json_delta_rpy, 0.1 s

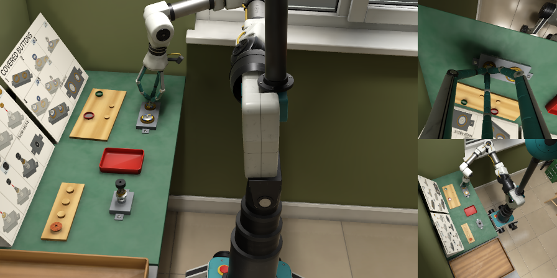R 387 -451 59, 13 -10 -99, 28 96 -6, 4, tips 0 -9 199, 6 4 199, -8 4 199. Base. Camera 152 1111 1120, 1 -78 -62, -100 -5 4

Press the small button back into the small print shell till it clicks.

{"arm": {"position": {"x": 0.9, "y": -0.7, "z": 1.0}, "rotation": {"roll": 3.0, "pitch": 2.0, "yaw": 0.8}, "grip": 0.15, "index": {"index_x": 1.0, "index_y": 0.6, "index_z": 0.2}}}
